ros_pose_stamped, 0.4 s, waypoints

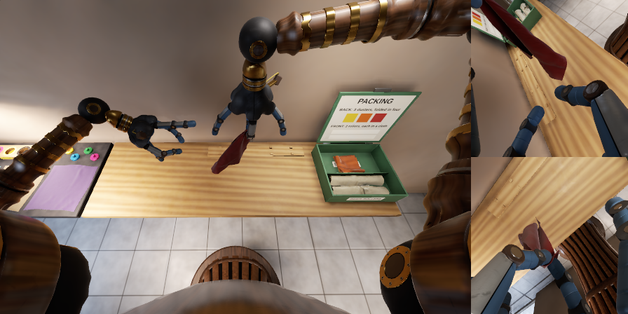R 520 -45 409, 0 0 -100, -100 0 0, 0, tips 0 -10 176, 115 0 177, 0 9 175, -115 0 177. L 547 226 297, 0 -78 -63, -100 0 0, 31, tips 0 25 179, 145 0 159, 0 -25 179, -146 0 158. Base. Head 0 56. Camera 108 2 871, 56 0 -83, 0 -100 0
right_pose: {position: {x: 0.5197, y: -0.0454, z: 0.4088}, orientation: {x: -0.706, y: 0.708, z: 0.001, w: 0.001}}
right_gripper: {position: 0.0000}
right_thumb: {thumb_x: 0.0000, thumb_y: -0.0095, thumb_z: 0.1757}
right_index: {index_x: 0.1149, index_y: 0.0000, index_z: 0.1772}
right_middle: {middle_x: 0.0000, middle_y: 0.0088, middle_z: 0.1747}
right_ring: {ring_x: -0.1152, ring_y: 0.0001, ring_z: 0.1771}
left_pose: {position: {x: 0.5467, y: 0.2262, z: 0.2973}, orientation: {x: 0.637, y: -0.640, z: 0.304, w: 0.303}}
left_gripper: {position: 0.0306}
left_thumb: {thumb_x: 0.0000, thumb_y: 0.0248, thumb_z: 0.1788}
left_index: {index_x: 0.1447, index_y: 0.0000, index_z: 0.1588}
left_middle: {middle_x: 0.0001, middle_y: -0.0254, middle_z: 0.1791}
left_ring: {ring_x: -0.1457, ring_y: -0.0001, ring_z: 0.1578}
base: {forward: 0.0000, left: 0.0000, turn_left: 0.000}
head: {pan: -0.001, tilt: 0.978}

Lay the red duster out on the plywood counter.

right_pose: {position: {x: 0.5200, y: -0.0458, z: 0.4083}, orientation: {x: -0.706, y: 0.708, z: 0.000, w: 0.001}}
right_thumb: {thumb_x: 0.0000, thumb_y: 0.0038, thumb_z: 0.1671}
right_index: {index_x: 0.1150, index_y: 0.0000, index_z: 0.1771}
right_middle: {middle_x: 0.0001, middle_y: -0.0108, middle_z: 0.1611}
right_ring: {ring_x: -0.1159, ring_y: 0.0000, ring_z: 0.1765}
left_pose: {position: {x: 0.5310, y: 0.1846, z: 0.2192}, orientation: {x: 0.559, y: -0.561, z: 0.432, w: 0.431}}
left_thumb: {thumb_x: 0.0000, thumb_y: 0.0249, thumb_z: 0.1788}
left_index: {index_x: 0.1463, index_y: 0.0000, index_z: 0.1573}
left_middle: {middle_x: 0.0001, middle_y: -0.0248, middle_z: 0.1793}
left_ring: {ring_x: -0.1455, ring_y: -0.0001, ring_z: 0.1575}
